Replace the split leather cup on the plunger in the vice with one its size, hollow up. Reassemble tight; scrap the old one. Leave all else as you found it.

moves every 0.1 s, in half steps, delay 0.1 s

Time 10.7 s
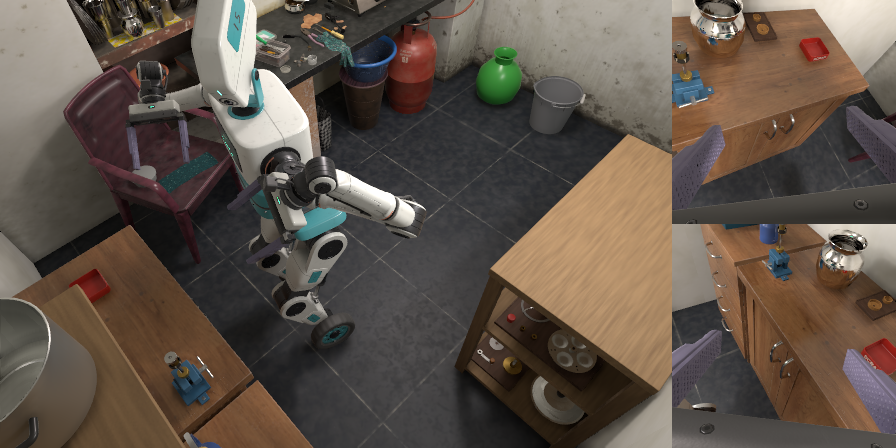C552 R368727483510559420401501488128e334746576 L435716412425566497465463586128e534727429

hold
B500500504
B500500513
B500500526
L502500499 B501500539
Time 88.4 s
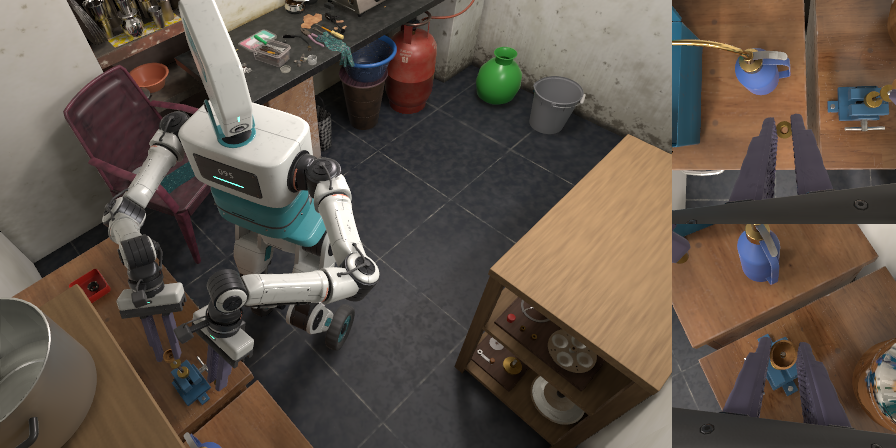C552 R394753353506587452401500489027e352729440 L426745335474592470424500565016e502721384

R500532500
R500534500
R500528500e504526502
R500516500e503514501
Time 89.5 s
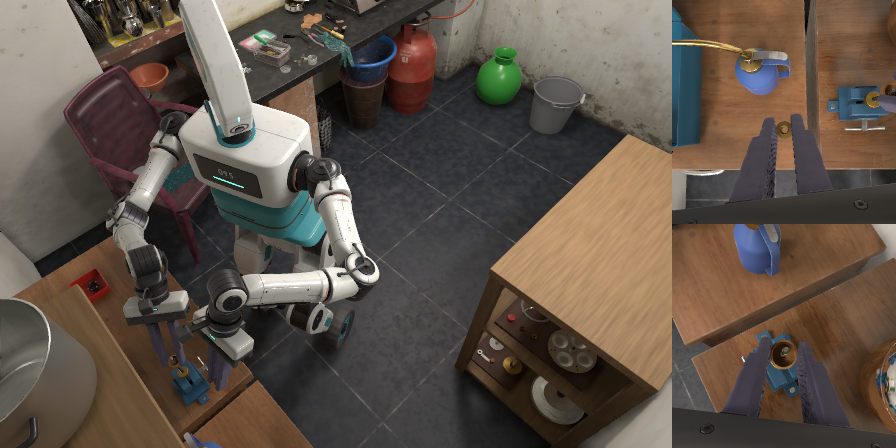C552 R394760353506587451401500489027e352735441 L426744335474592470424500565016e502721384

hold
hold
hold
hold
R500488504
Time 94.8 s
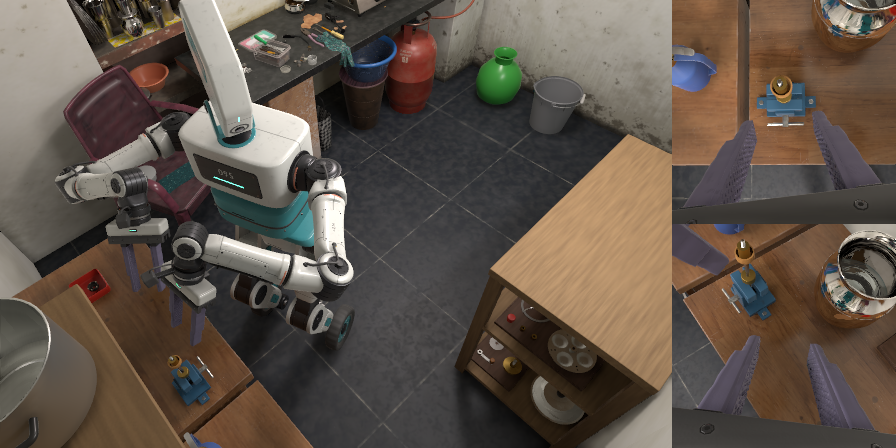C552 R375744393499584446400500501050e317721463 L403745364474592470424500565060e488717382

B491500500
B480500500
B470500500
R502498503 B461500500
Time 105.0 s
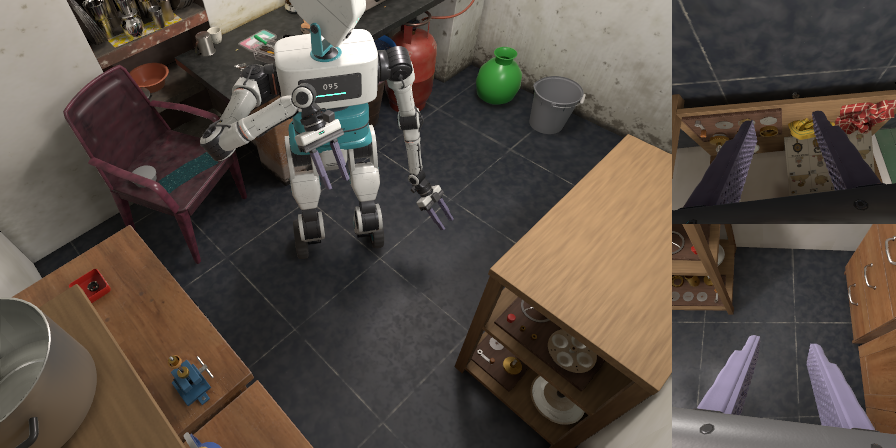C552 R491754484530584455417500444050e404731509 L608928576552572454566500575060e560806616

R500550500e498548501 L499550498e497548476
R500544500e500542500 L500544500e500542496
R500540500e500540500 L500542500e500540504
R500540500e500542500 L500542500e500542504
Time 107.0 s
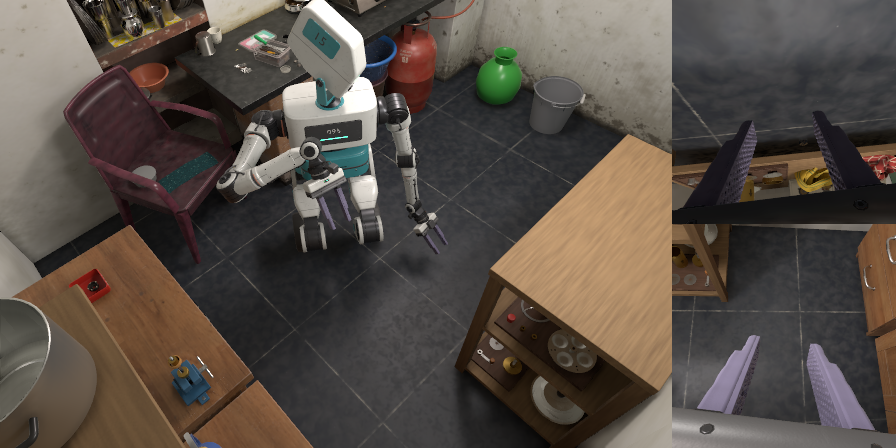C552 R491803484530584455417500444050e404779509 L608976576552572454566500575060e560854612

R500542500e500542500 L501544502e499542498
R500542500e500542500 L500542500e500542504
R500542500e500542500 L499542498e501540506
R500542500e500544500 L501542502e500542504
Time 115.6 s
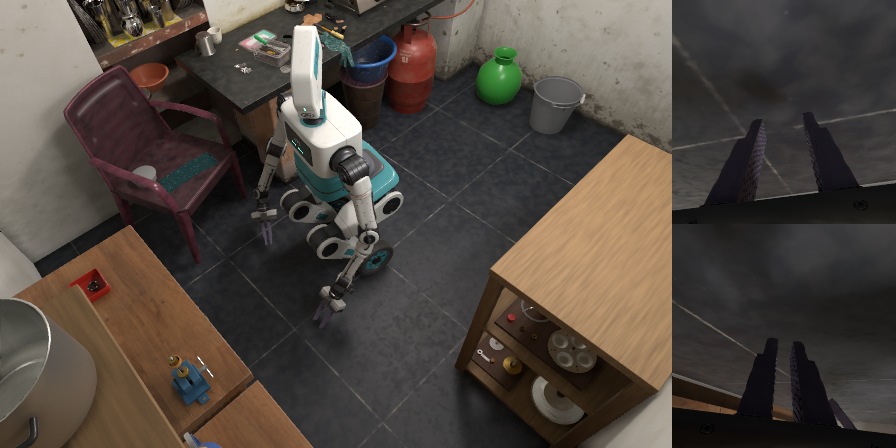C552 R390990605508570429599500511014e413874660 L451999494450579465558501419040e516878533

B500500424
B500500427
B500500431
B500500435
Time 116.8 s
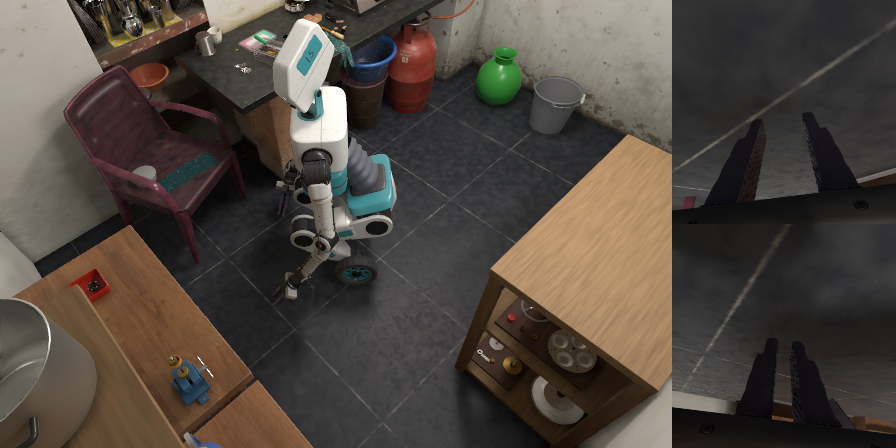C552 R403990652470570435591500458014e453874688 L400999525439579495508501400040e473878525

L502500499 B500500481
B500500488
R499500498 L501500497500498500500 B500500494
B498500498
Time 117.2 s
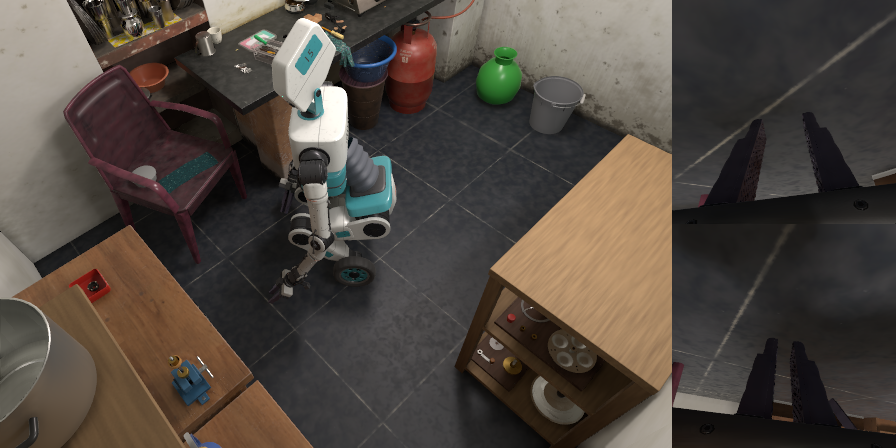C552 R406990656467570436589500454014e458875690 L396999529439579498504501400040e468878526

B491500500
B482500501
B473500500
B464500500
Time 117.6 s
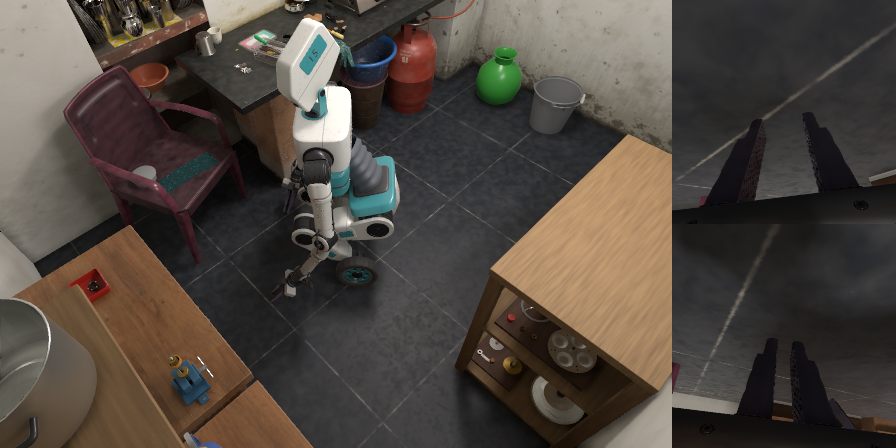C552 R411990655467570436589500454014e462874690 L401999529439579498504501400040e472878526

B456500500
B450500500
B445500500
B440500500
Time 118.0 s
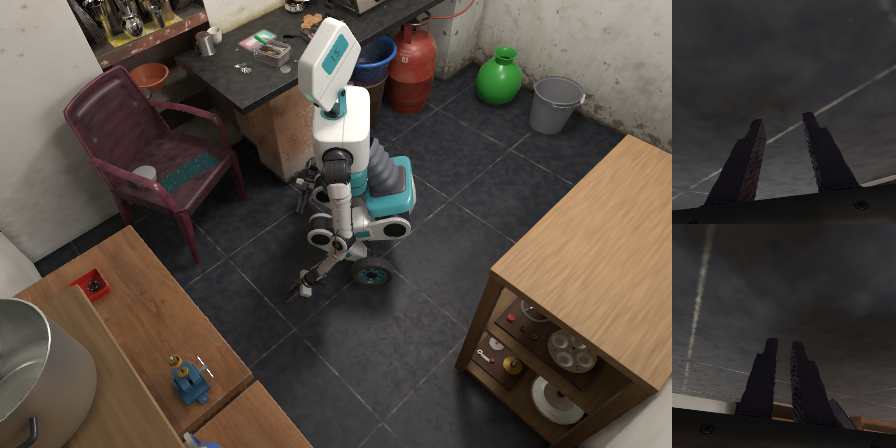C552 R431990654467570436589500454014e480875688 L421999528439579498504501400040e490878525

B435500500
B433500501
B431500501
L500500500 B431500500
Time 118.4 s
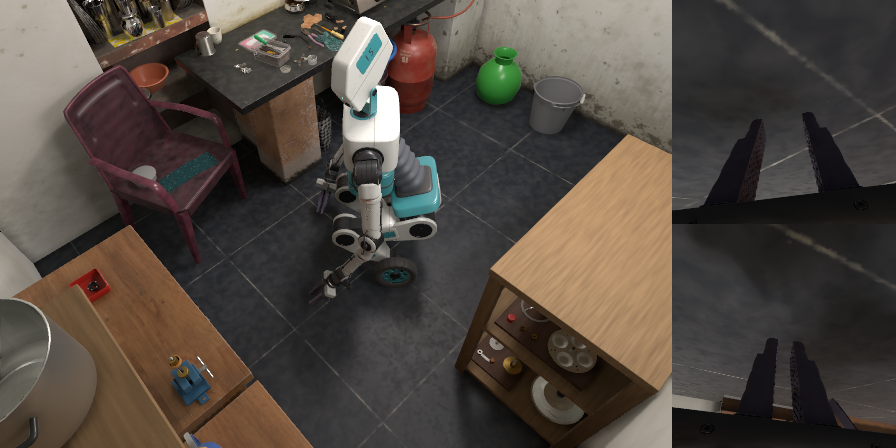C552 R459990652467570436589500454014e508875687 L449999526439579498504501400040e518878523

B432500500
B434500500
B437500500
B441500500
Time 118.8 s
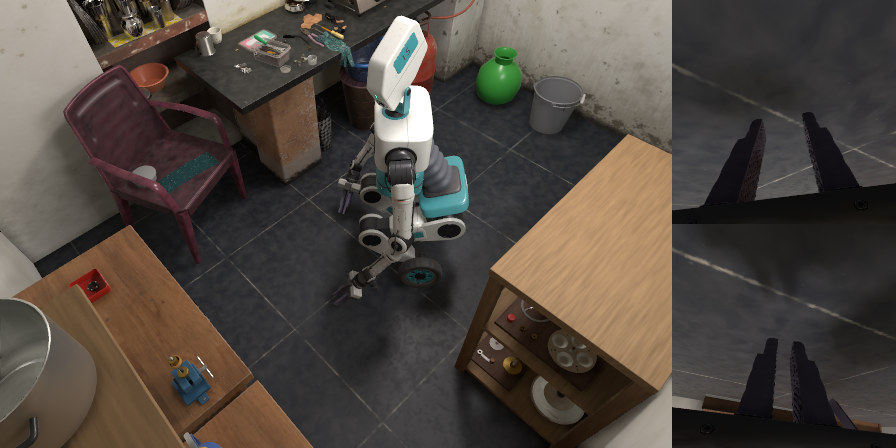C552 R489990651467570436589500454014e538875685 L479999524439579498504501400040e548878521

B446500500
B453500500
B460500501
B468500501
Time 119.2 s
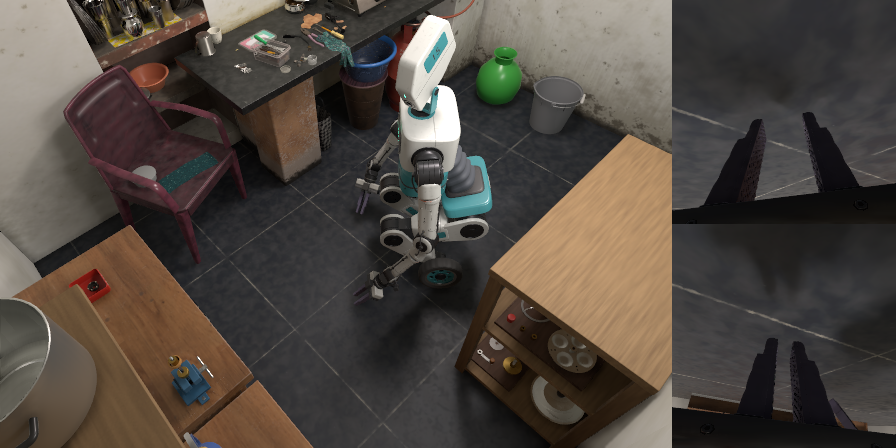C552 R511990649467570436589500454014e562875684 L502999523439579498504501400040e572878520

B476500500
B485500500
hold
B497500505
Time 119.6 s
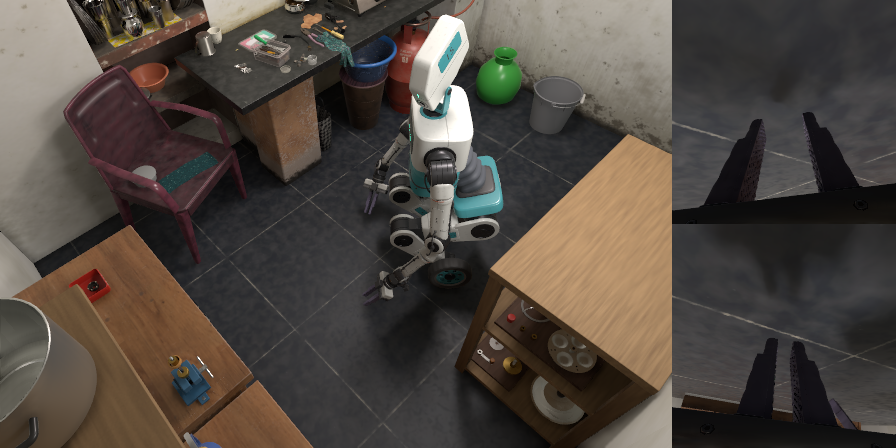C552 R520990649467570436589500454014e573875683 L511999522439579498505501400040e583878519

B495500514
B490500526
L502500499 B486499537
B482499547
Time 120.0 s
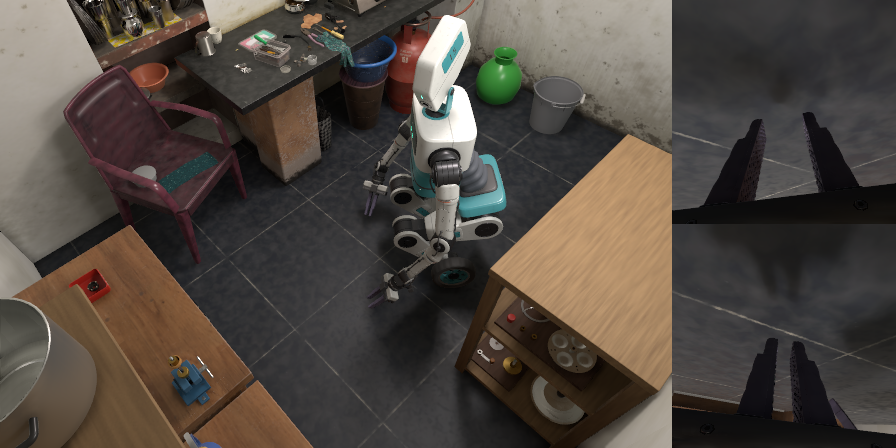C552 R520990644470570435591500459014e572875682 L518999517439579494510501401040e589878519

R499500498 B479499556
L502500499 B476499564
B474499570
B472498574
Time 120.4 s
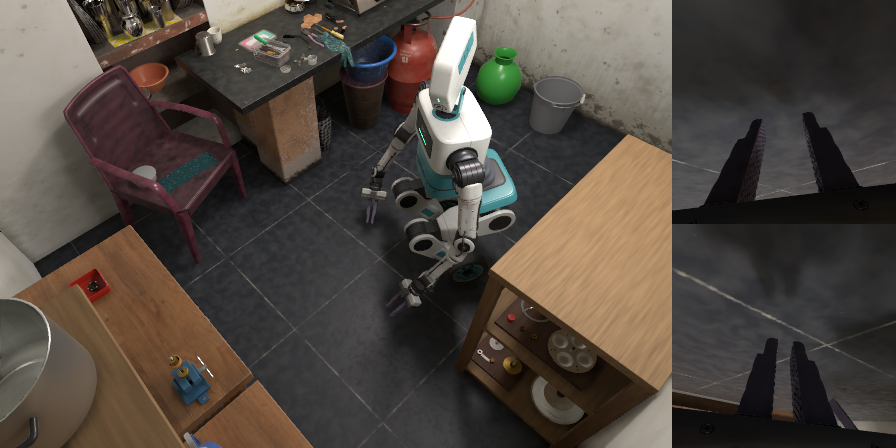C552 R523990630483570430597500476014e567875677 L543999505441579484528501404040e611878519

B471498577
B471498578
B472498577
B472498574
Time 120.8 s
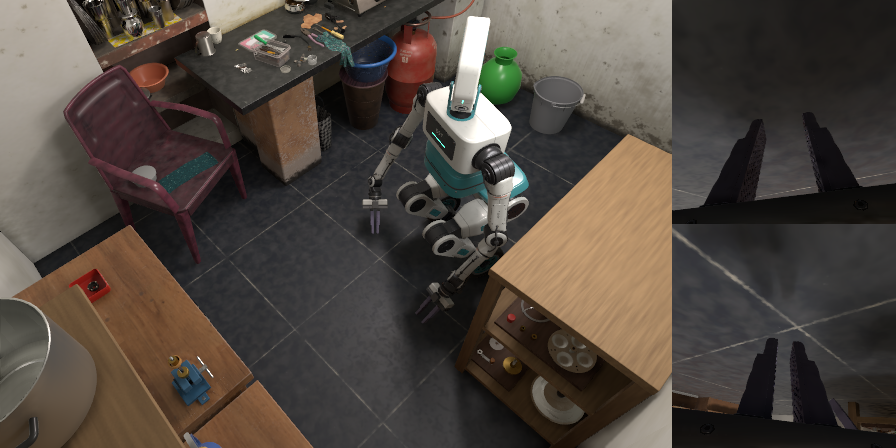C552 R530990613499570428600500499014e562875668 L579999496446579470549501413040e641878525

B474498571
B476498565
B479499558
B482499549
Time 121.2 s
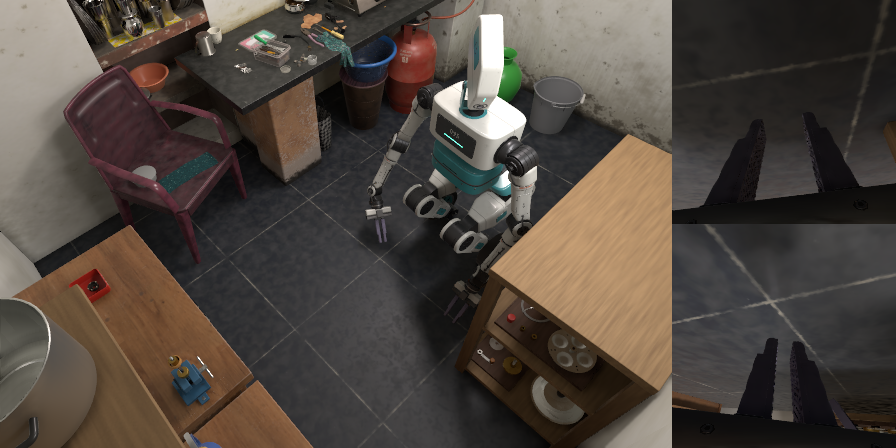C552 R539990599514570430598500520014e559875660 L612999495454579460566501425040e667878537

B485499540
B489500530
R501500502 L497500499 B493500519
hold
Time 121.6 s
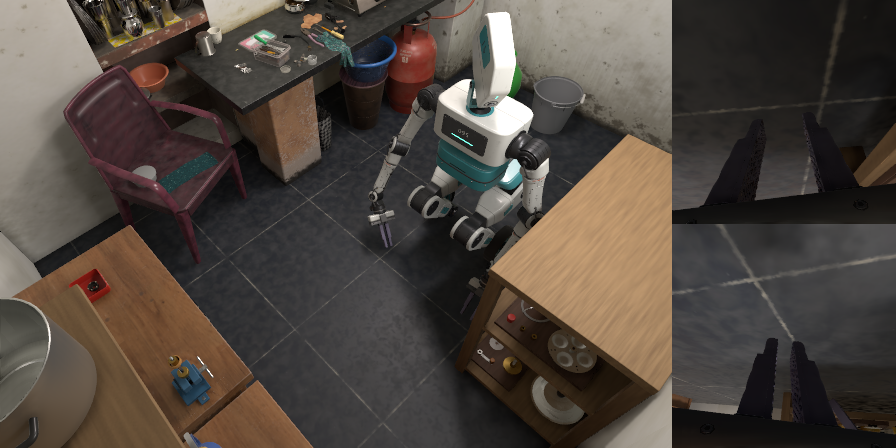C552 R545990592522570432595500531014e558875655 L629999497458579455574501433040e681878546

R499500503
hold
hold
hold
hold
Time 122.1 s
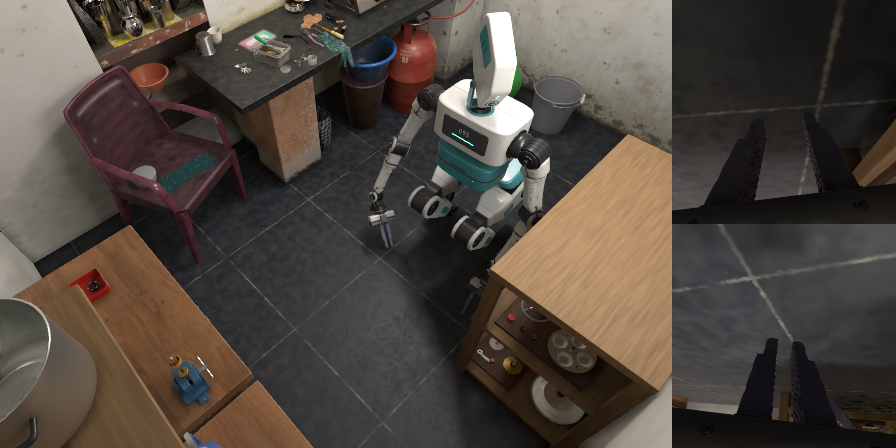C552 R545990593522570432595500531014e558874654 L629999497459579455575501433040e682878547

Le503498489
hold
Le502496480
L498500501e502494476
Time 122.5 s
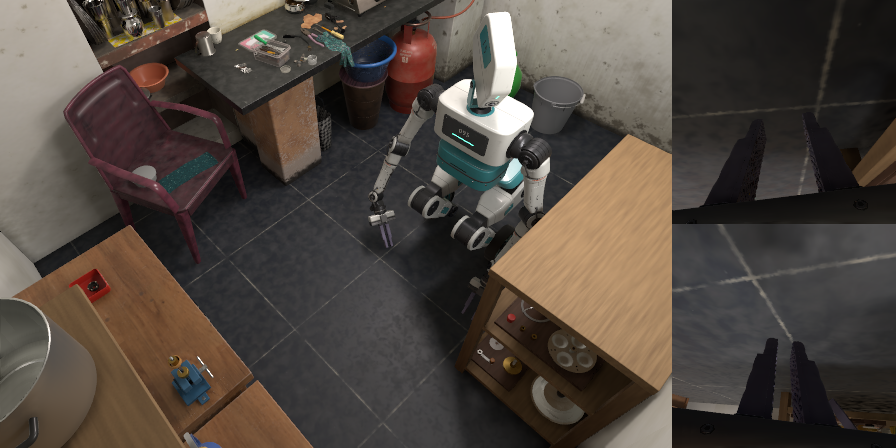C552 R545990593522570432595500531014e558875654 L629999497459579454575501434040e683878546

Le502494476
L501490502
L504466502e553486503
L509442507e581476503
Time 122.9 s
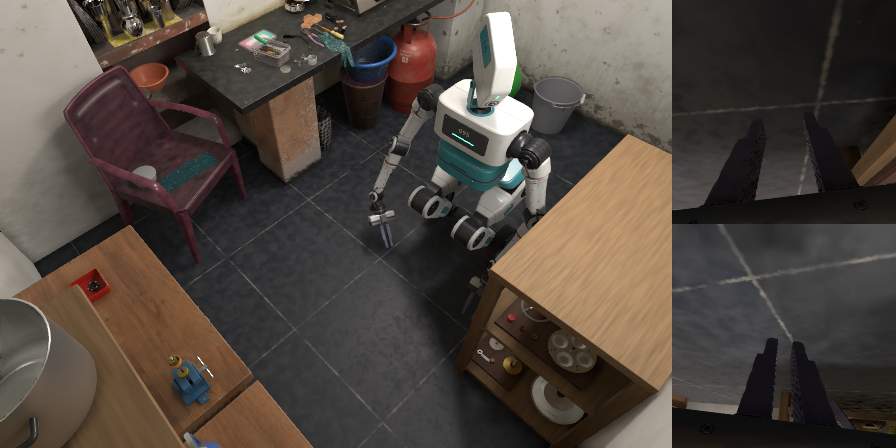C552 R545990593522570432595500531014e558875654 L630998498459579454575501434040e684876542

L514428508499500498500e590464491
L526430512499500494505
L553458515501498483500
L578486514501498471522
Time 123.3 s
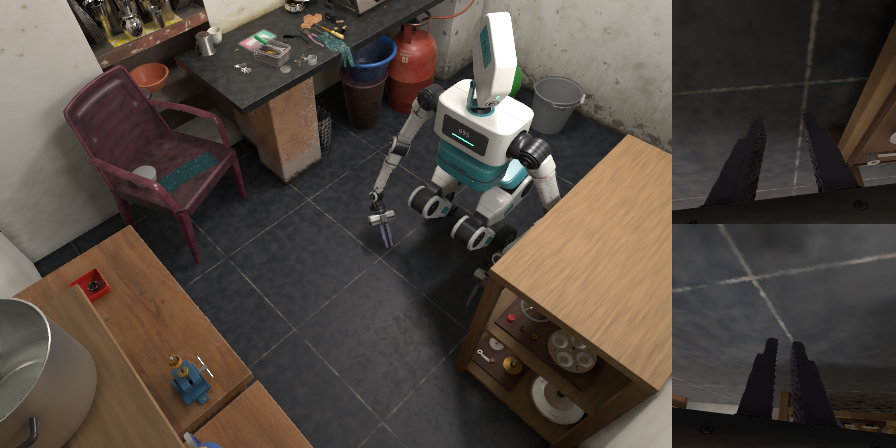C552 R545990593522570432595500531014e558875655 L634984500462580454575498434042e702870540

L592498513503496466500
L595500515502496464516
L598502516502496464500
L601502517503496466516
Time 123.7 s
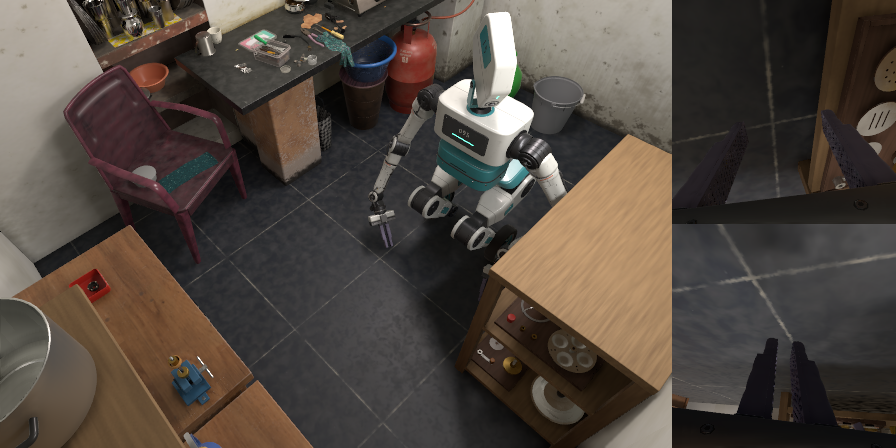C552 R545990593522570432595500531014e558875655 L654983503485588455574479436078e709863534

L602500519503496466500
L603502520502496464516
L601502521502496464500e511498514
L604502522501496467517e514502536
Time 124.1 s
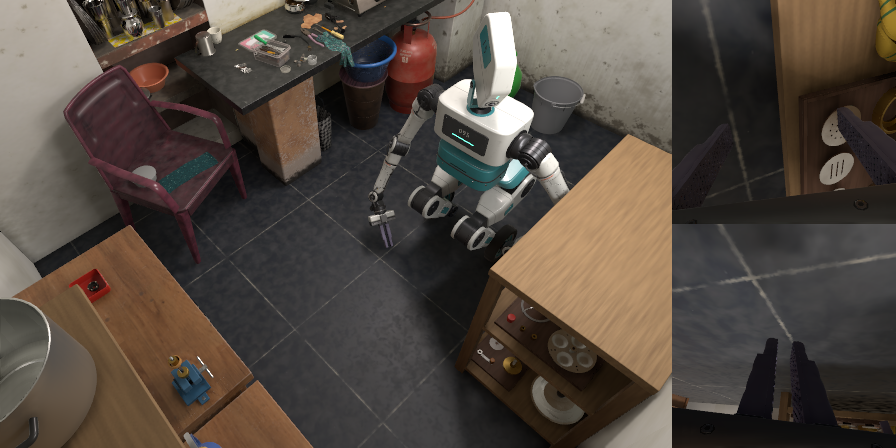C552 R545990593522570432595500531014e558875655 L677983507510589456568462437110e712861532

L602502523501496467500e515504545
L597502522502496468500e509506539
L577502520502496476500e504506526
L555500514500498481500e500504516
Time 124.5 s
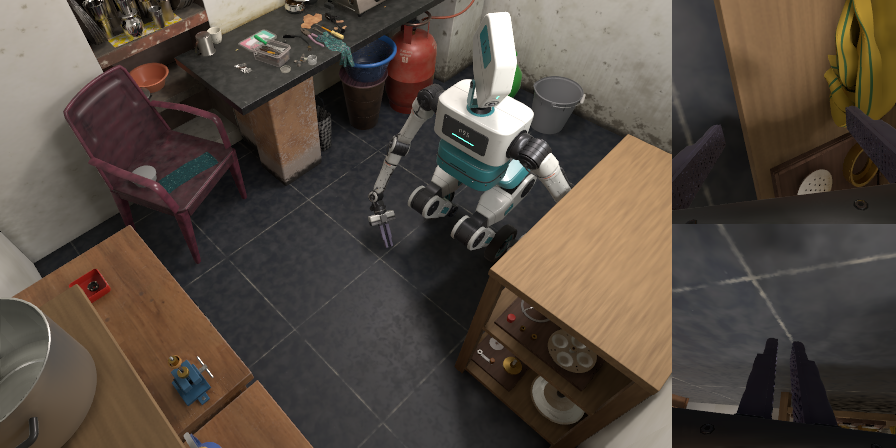C552 R545990593522570432595500531014e558875655 L698983512532585458559448438127e715861540

L527500507e498504508
hold
hold
hold
L499518498e487514517
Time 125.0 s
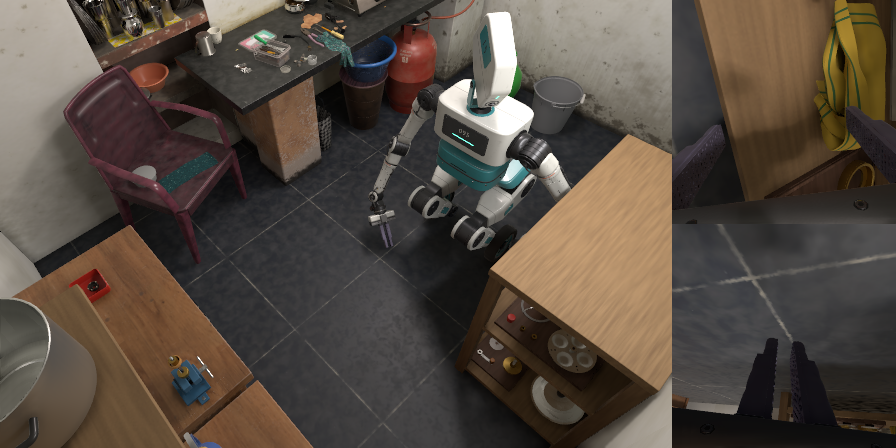C552 R545990593522570432595500531014e558875655 L703984513537583458556444438127e715862542

L502534496499500498500e474526531
L510536489494500494500e463534536
L516530484488500491500e455536534
L519526482485500486500e447536532
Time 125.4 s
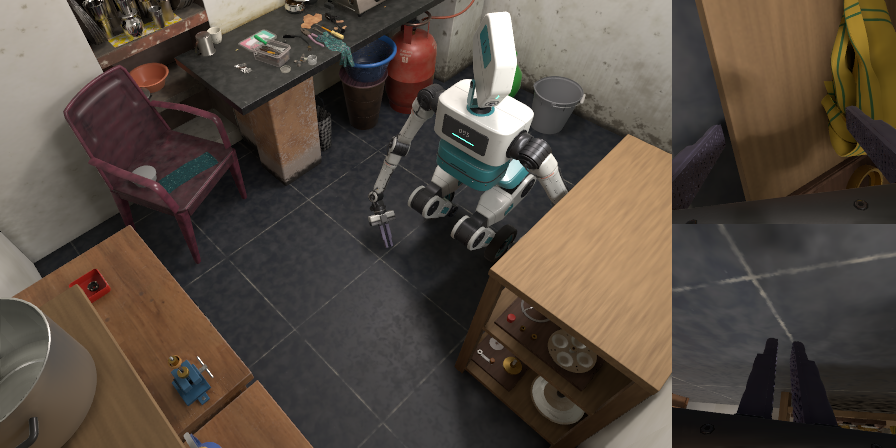C552 R545990593522570432595500531014e558874654 L704989512539581457555442440127e710866548

L520522479484500484500e438536525
L520518479486500488500e434530511
L520516479487500489500e434524499
L517512481490500492500e438522493
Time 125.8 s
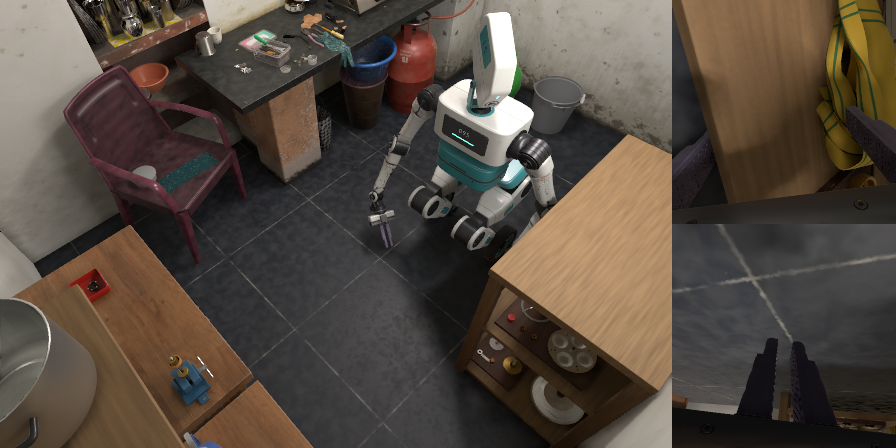C552 R545990593522570432595500531014e558874654 L709994508547572448548430447127e697874553

L514510485493500492500e447516492
L513506487494500494500e453512491
L508504493e461510493
L504500495499500498500e476502495
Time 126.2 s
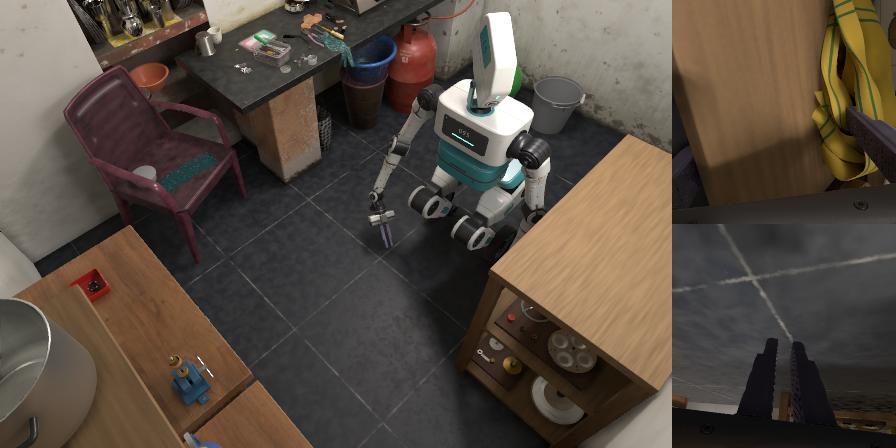C552 R545990593522570432595500531014e558875655 L712997504550566444544425451127e684878551

Le490502499
L502500499
hold
hold
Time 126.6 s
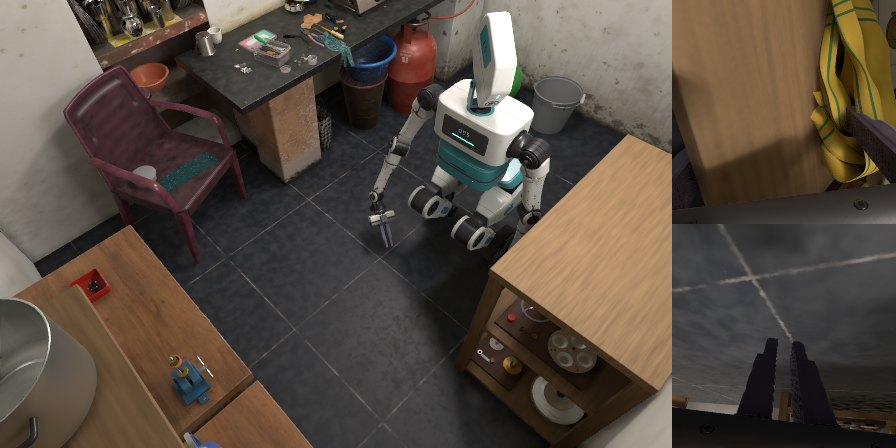C552 R545990593522570432595500531014e558874654 L712997504551565443544424452127e681878551

hold
hold
hold
L503500501
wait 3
L499500503503500501500
L496500505504500502500
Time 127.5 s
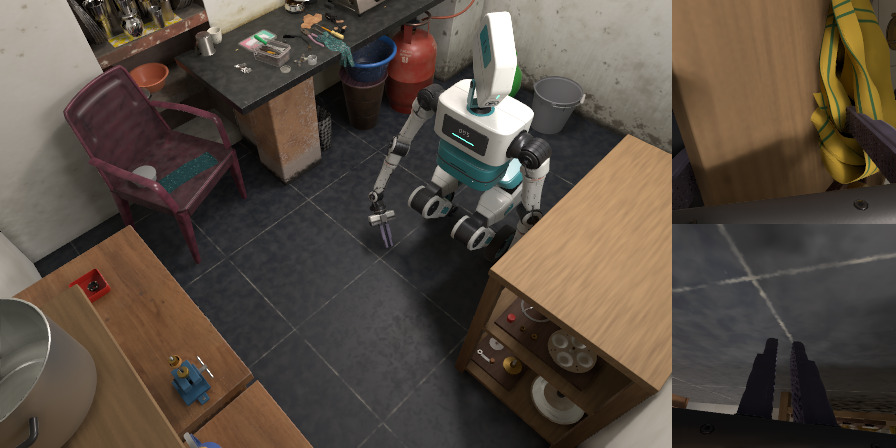C552 R545990593522570432595500531014e558874654 L712997504551565444544424452127e681878551

L494500501
L495502496500500500500
L499502494497500499500
L500500496497500499500
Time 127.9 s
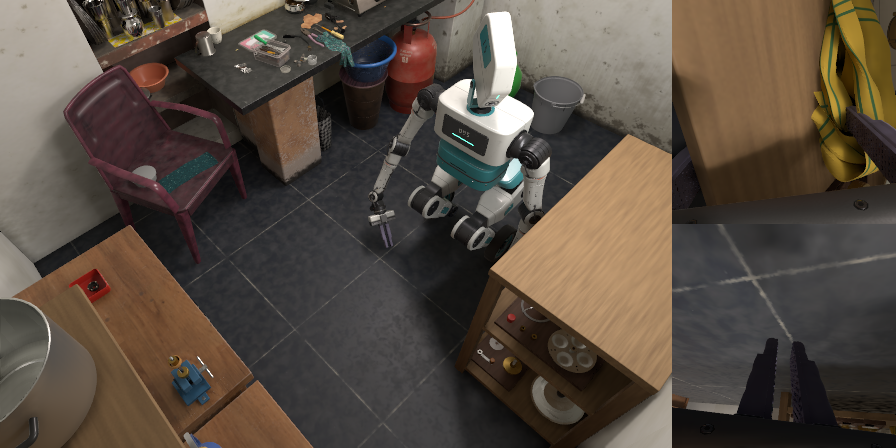C552 R545990593522570432595500531014e558874654 L712997504551566444544424451127e683878551

L501500497499500498500
hold
hold
hold
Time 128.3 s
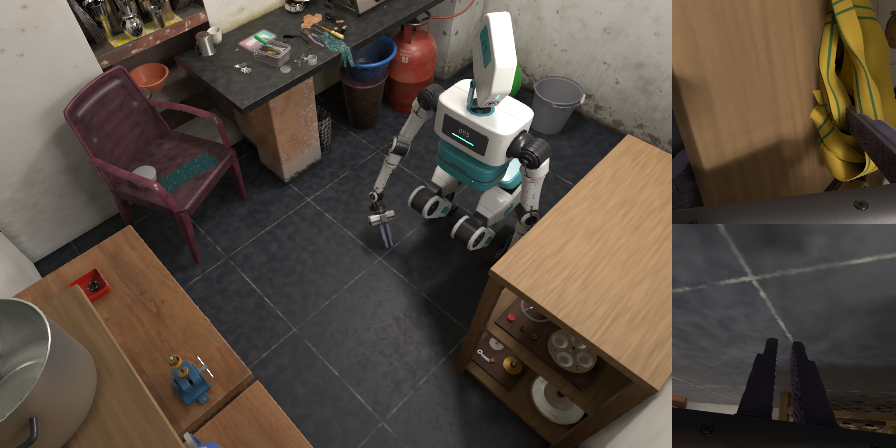C552 R545990593522570432595500531014e558874654 L712997503551565443543424452127e679879550

hold
Le505500492
hold
hold
L500500500e499498491
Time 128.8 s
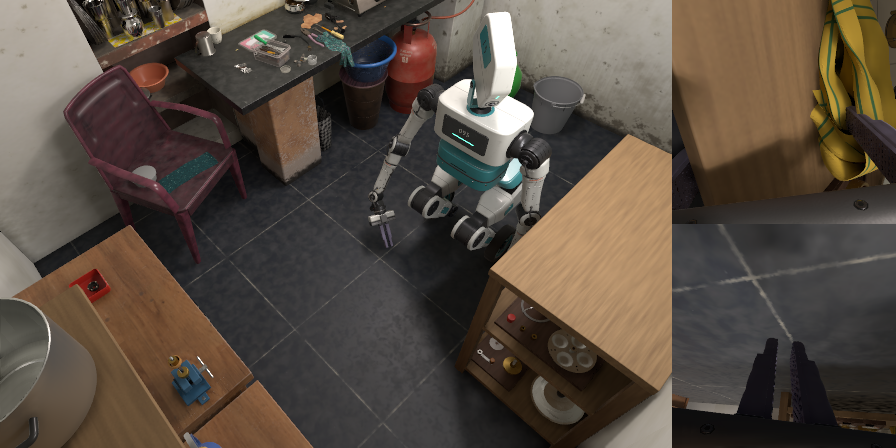C552 R545990593522570432595500531014e558875654 L712997503551565443543424452127e680879549

Le499498487
hold
L501502497
L500502493499500498500
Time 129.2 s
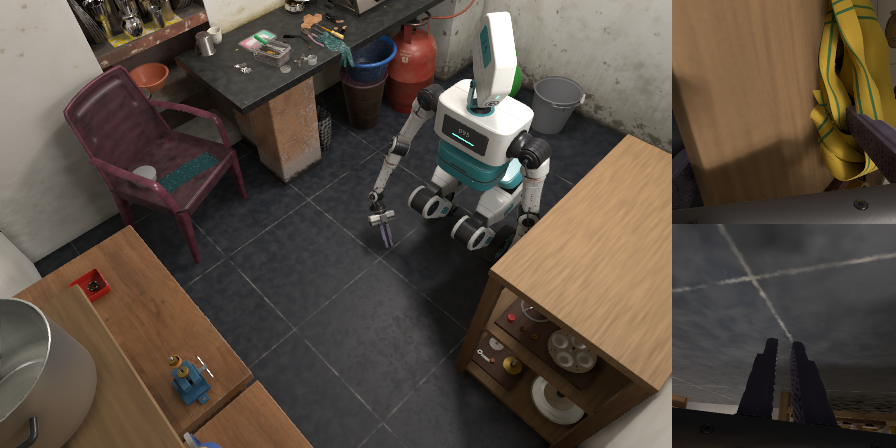C552 R545990593522570432595500531014e558874654 L712997503551565443543424452127e679878548

hold
hold
L500500496498500501500
hold
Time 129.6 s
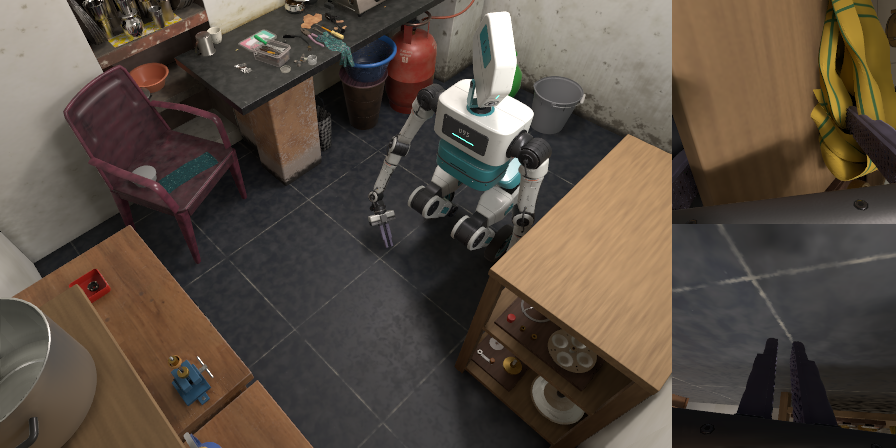C552 R545990593522570432595500531014e558874654 L712997503551565444543424452126e675879549

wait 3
L500498496
hold
hold
L498498501500500500500
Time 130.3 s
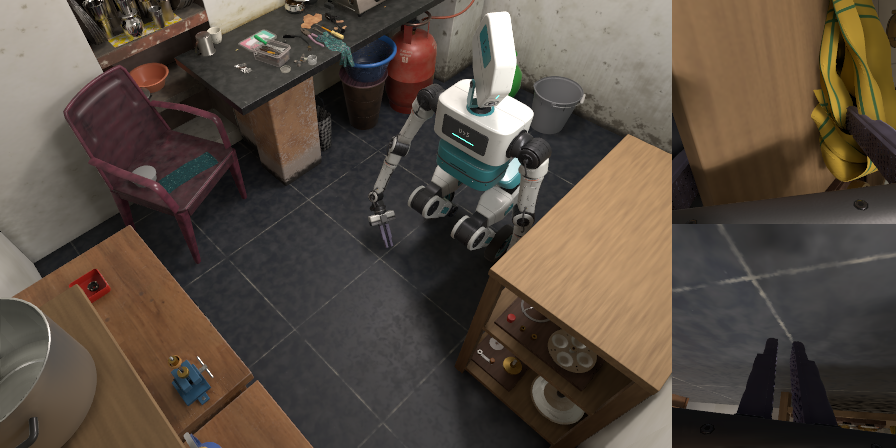C552 R545990593522569432595500531014e558874654 L712997503551565444543424452126e675879549

L497496499499500503503
L496496500
hold
hold
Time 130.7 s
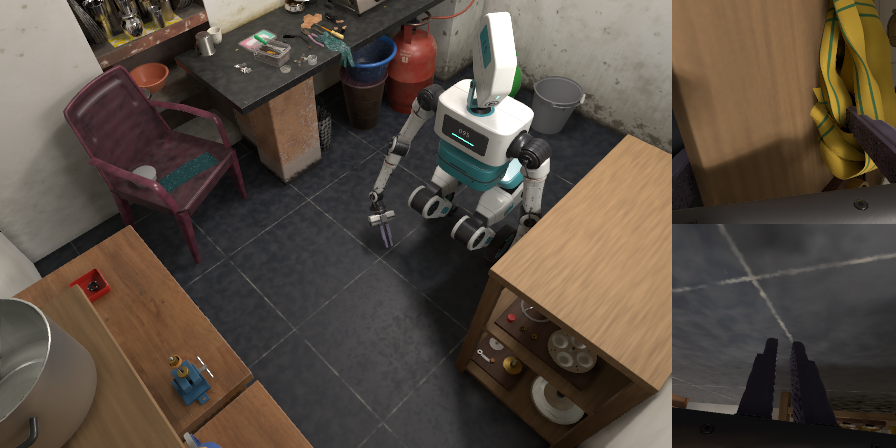C552 R545990593522570432595500531014e558875654 L711997503551565443544424452127e681878547

hold
hold
hold
hold
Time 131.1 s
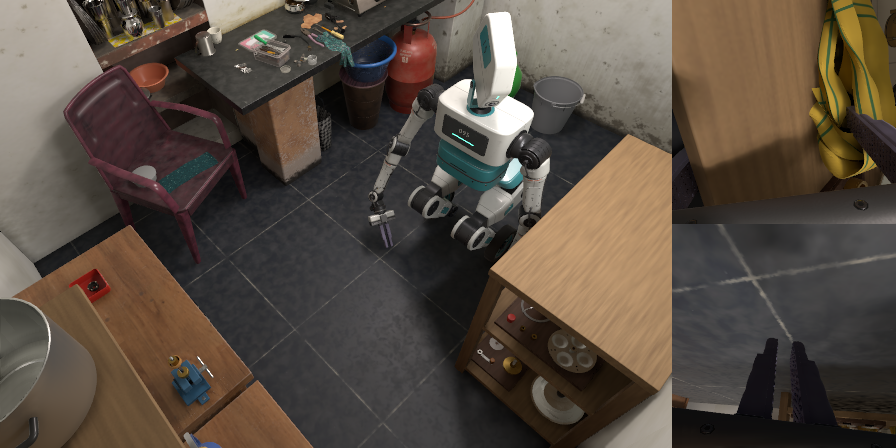C552 R545990593522570432595500531014e558874655 L711996503551564443544424453128e681878547

L502502499500500500500
L503502498
L503504498500500500500
hold
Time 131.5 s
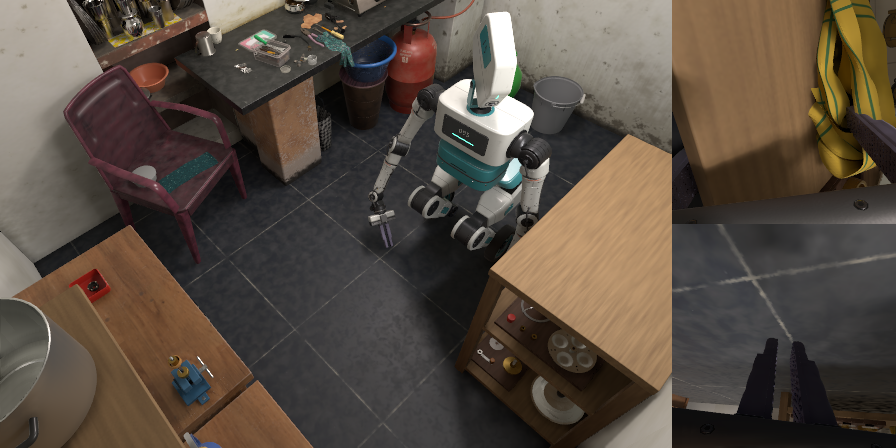C552 R545990593522570432595500531014e558874654 L711996503551564443543423453128e678878548

hold
hold
L500500500
hold
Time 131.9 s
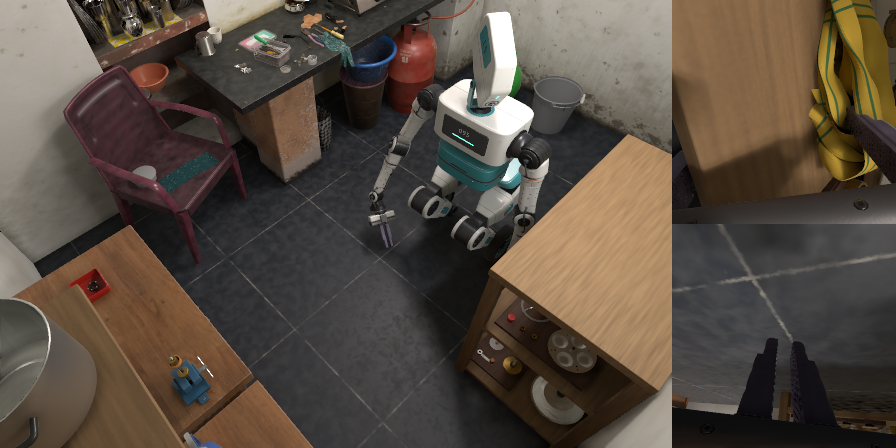C552 R545990593522570432595500531014e558874654 L712997502551564443543423453128e675879549

L499500498
hold
L495500499501500502500
L492500498
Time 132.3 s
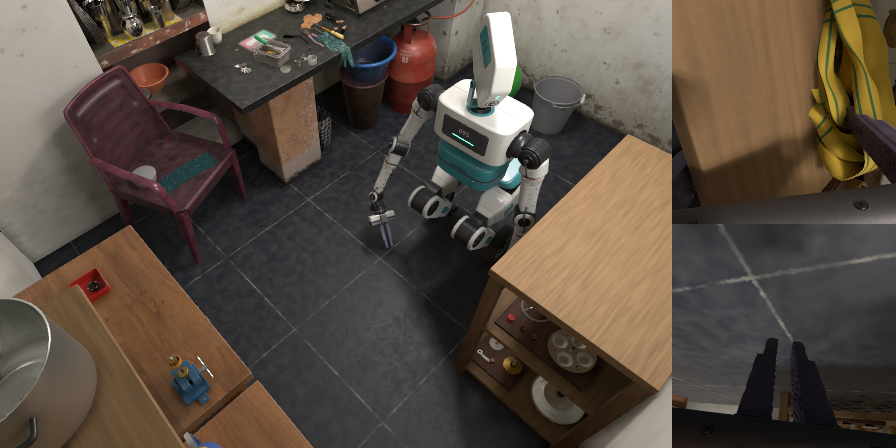C552 R545990593522570432595500531014e558874654 L712997502551564443543423453128e676879549

L492500498504500502500e525496499
L492502498e524496502
L495500499501500502500e519498500
L492502498501500502500e514498501
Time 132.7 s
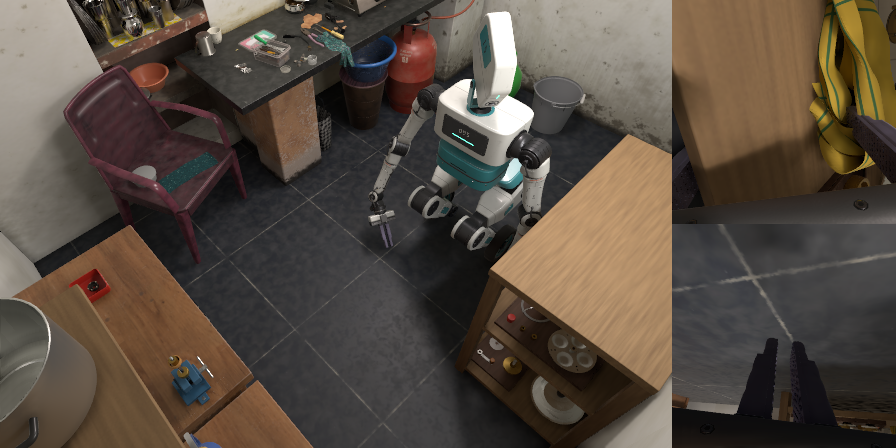C552 R545990593522570432595500531014e558874654 L710997502551565444544424452128e681878548

L493502500502500503500e511498503
L493502500
hold
hold
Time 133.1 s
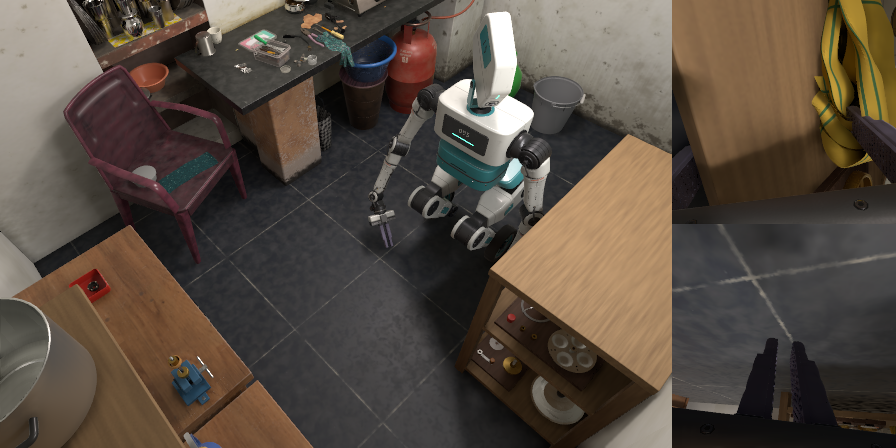C552 R545990593522570432595500531014e558874654 L708997502550567444545425451128e683878548

hold
L489492513508500505500
L479482527512500509500e594476517
L474472531517500513500e601468529
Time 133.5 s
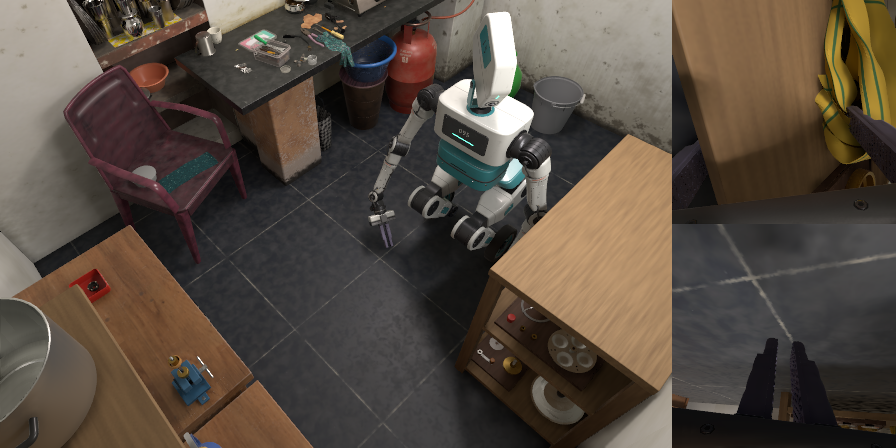C552 R545990593522569432595500531014e558874654 L707996504548570447547428448128e687877548

L470464532520500518500e592462534
L474450523517500518500e587454530
L476440514515502517465e576452515
L452456501508504521500e551464500
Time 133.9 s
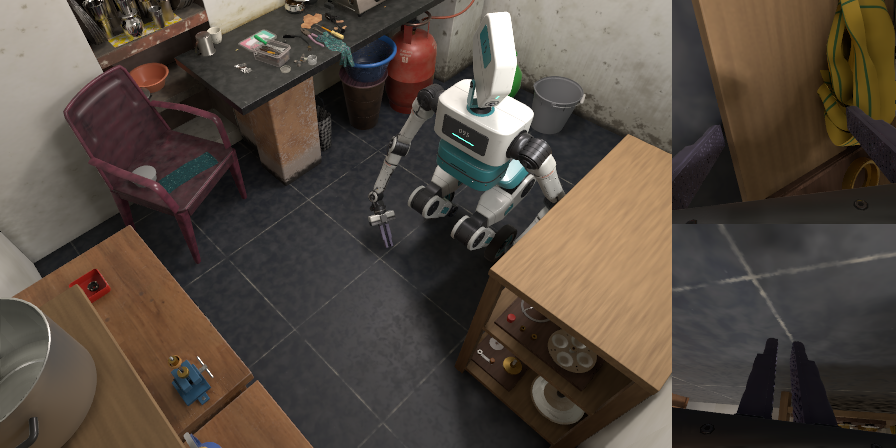C552 R545990593522570432595500531014e558875654 L701987510539582457555442440128e708869555

L418478488502506527460e521484492
L395496481500506531460e499500491
L396504478501508532460e491506493
L431504485500506523460e491508505
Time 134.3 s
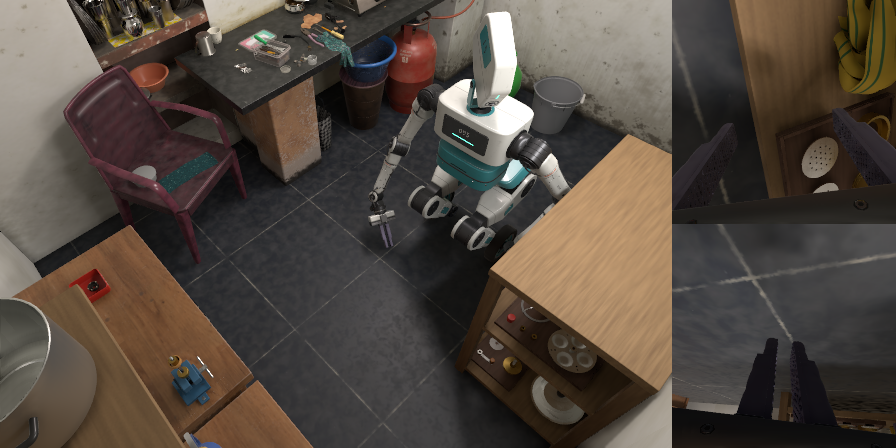C552 R545990593522570432595500531014e558874654 L683982507520589458563456436090e714864554

L474502495499502510476e494506522
L497500502498500501469e492506530
L472502496500502507500e490508522
L427504487500504523500e490508494
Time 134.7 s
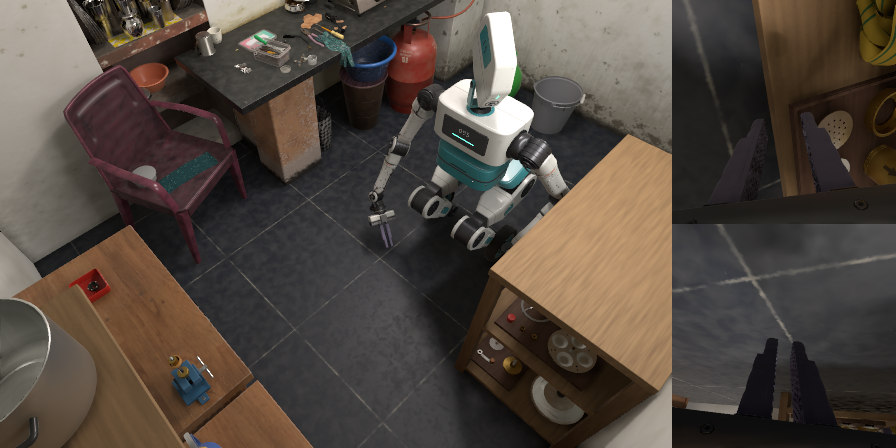C552 R545990593522570432595500531014e558874654 L676983506512590458565460435030e712865557

L401504482499506533500
L396506482500508535500
L398506484500508535500
L400504488500508535500
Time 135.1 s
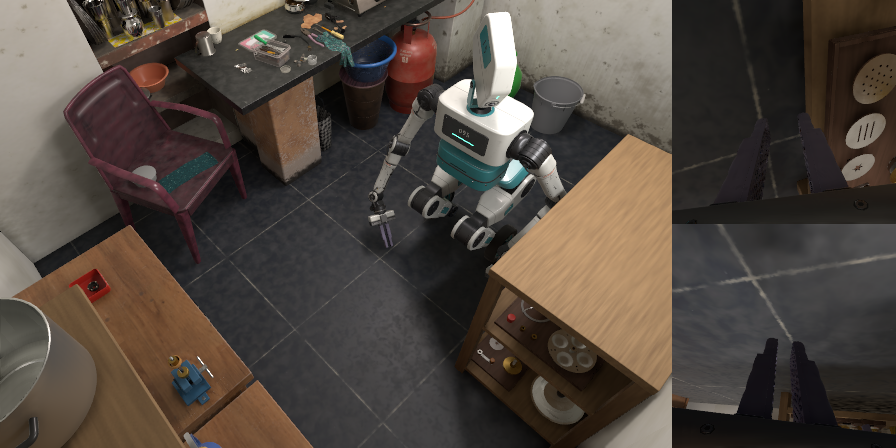C552 R545990593522570432595500531014e558875655 L655984502489590457569476432030e709868555

L403504490498508536500e466518506
L408506490498508536500e461522512
L420520487500508531500e447526506
L435540481498506524500
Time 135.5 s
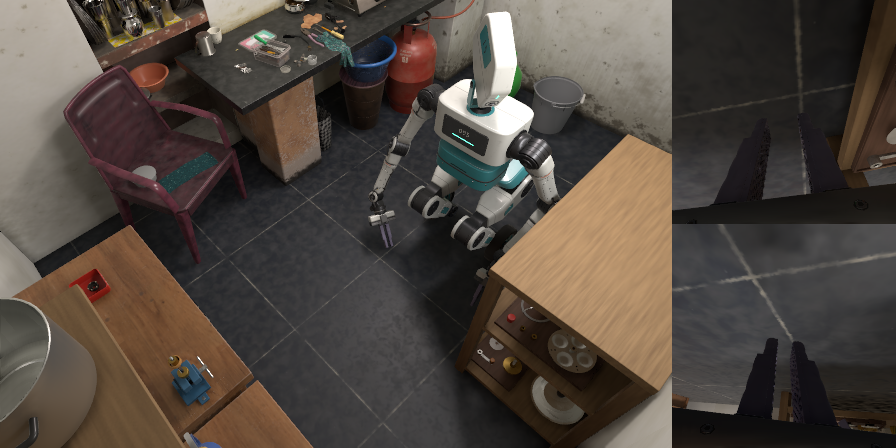C552 R545990593522569432595500531014e558874654 L635986500463583458569494428030e702872555

L458550483499504517500
L481550488
L496536493
L498516501
